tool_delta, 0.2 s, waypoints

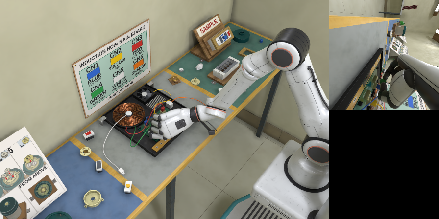R -48 1095 937, -66 49 56, -65 -1 -76, 2, tips 24 49 154, 26 81 157, 9 64 89, -15 61 79, -31 59 72. Base. Camera 1153, 0 73 69, 100 0 0

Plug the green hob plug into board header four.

R503499503498499506498t501507498i502493497m500500499r500500499l501500500 B500500500
